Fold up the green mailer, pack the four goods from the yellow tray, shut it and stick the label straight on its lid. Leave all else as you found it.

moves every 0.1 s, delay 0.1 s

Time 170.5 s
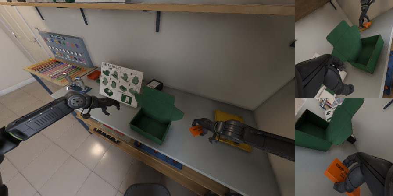C544 R569632318498600505459495591045t513509605i520567605m506567605r491535547l482535543e630561247 L451613341514599510417517447048t513491604i518430605m503430605r489429602l477428592e382574265 E500545

R436500490500480501500e488533530
R436500501500480500500
R438499515500479500500
R438499525500480500500
R439499532500480501500
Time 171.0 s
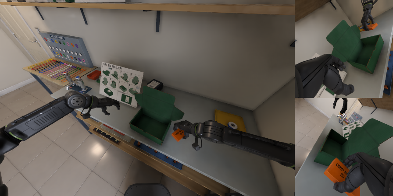C544 R542632318497600504434495575045t513509605i520567605m506567605r491535547l482535543e622577263 L451613341514599510417517447048t513491604i518430605m503430605r489429602l477428592e382574266 E500545

R440500534500480501500
R445504532500482500500
R453510528501484500500
R469523518501490500500
R484535510
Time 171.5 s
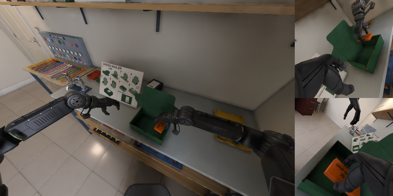C544 R519634331496600502416495554045t513509605i520567605m506567605r491535547l482535543e605586282 L452613340514599510417517447048t513491604i518430605m503430605r489429602l477428592e382574265 E500545

R495545503
R500548500
R502542499
R501533498
R501522499
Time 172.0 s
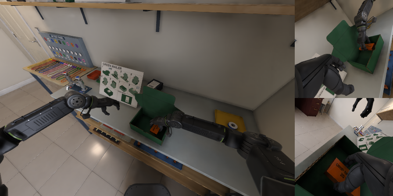C544 R516652333495600503415495552045t513509605i520567605m506567605r491535547l482535543e600594281 L451613340514599510417517447048t513491604i518430605m503430605r489429602l477428592e382574265 E500545

R501513499
R501506499
hold
hold
hold
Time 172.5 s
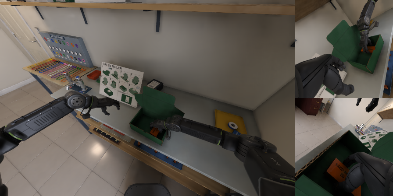C544 R516657333495600503415495553045t513509605i520567605m506567605r491535547l482535543e599595281 L452613341514599510417517447048t513491604i518430605m503430605r489429602l477428592e382574265 E500545

hold
hold
R502500499
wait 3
Rt500510499i500496500m500495499r500501500
Rt500503500i500499500m500498500r500501500
Rt500499500i500501500m500501500r500499500
Rt500498500i500501500m500501500r500499500
Rt500498500i500502500m500502500
Rt500497500i500502500m500502500
Rt500494500i500505500m500506500r500500501l500500501
Rt500487500i500510500m500511500r500498502l501498502
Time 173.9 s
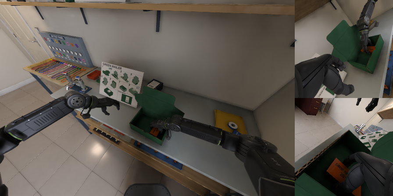C544 R517657333496600503415495553051t513507605i520570605m506570606r492535547l482535543e599595281 L452613341514599510417517447048t513491604i518430605m503430605r489429602l477428592e382574265 E500545

Rt499483499i500512500m500512500r500499505l500498504
Rt499485498l500499503
Rr500500503l500500502
Rt500501500r500500502l500500501
Rt500505501r500500502l500500501
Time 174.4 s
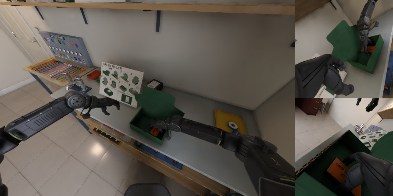C544 R517657333495600503415495553081t512489603i520583605m506583606r492534553l482533547e599595281 L452613341514599510417517447048t513491604i518430605m503430605r489429602l477428592e382574265 E500545

Rt500506501l500500501
Rr500500502l501500501
Rl501500501
R500498499l500500501
R500488499l500500502
R500476499e506488505
R501463499
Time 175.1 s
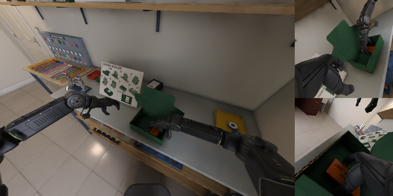C544 R516654333495600503415495553075t512495604i520583605m506583606r492534555l482533550e600594281 L452613341514599510417517447048t513491604i518430605m503430605r489429602l477428592e382574265 E500545

R501454498
R504450497
R509452494
R523463488500501500500
R537476481500502500500
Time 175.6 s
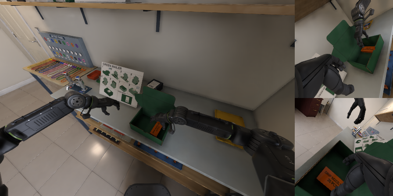C544 R520635331495600503415494553075t512495604i520583605m506583606r492534555l482533550e607586281 L452613340514599510417517447048t513491604i518430605m503430605r489429602l477428592e382574265 E500545

R551488474499504500500
R558495470499504500500
R562499469499504500500
R563500470500504500500
R564500474500505500500
